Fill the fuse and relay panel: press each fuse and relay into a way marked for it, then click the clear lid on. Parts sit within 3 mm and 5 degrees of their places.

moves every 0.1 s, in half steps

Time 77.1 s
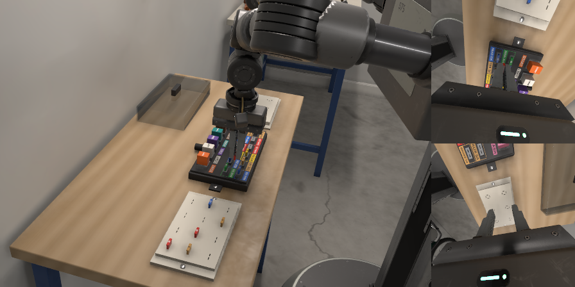C532 R533626543500600500404500528038e551535597 L521644464500600500404500528004e529549409

R549500588 L514504597e499510591
R550502584e571502575 L514510595e501512591
R545500572e567490561 L512512583
R534500556e553494543 L511514565
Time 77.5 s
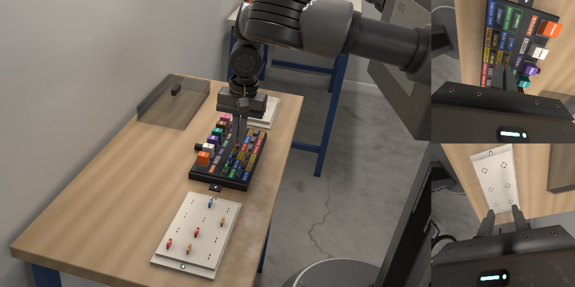C532 R543626560500600500404500528038e565535613 L523646483500600499404501528004e529551428

R522500537e537502533 L508514543
R514500524e526506523 L504516526
R506498513e514502512 L500510512
Re505500503
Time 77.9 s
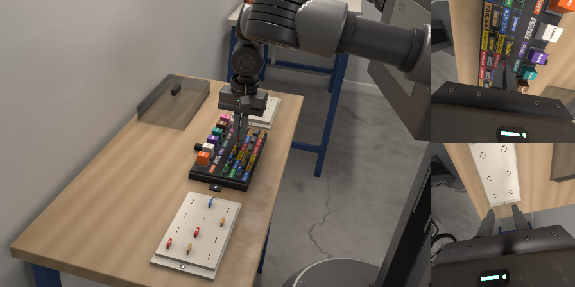C532 R546626566500600500404500528038e571536618 L524648489500600500404500528004e530553434

R502500500 L500500500
hold
hold
hold
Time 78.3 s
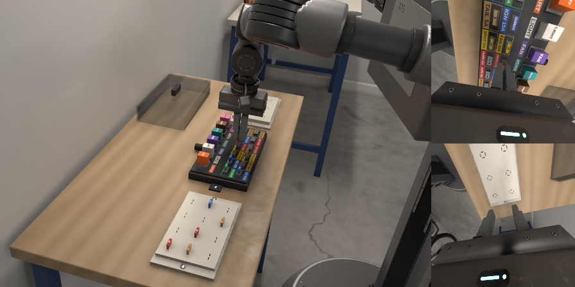C532 R546626566500600500404500528038e571536618 L524648489500600500404500528004e530553434

L500506500
L500510500
L500514500
L500512500
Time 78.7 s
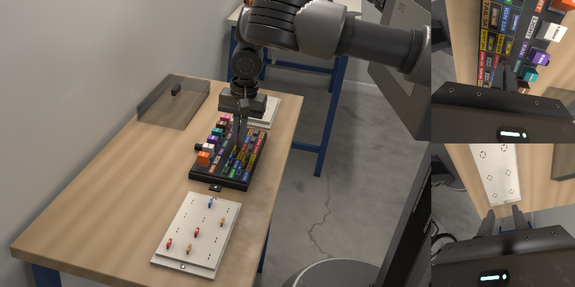C532 R546626566500600500404500528038e571536618 L524650490500600500404500528004e530555435

L500514500
L500516500
L500520498
L500526498
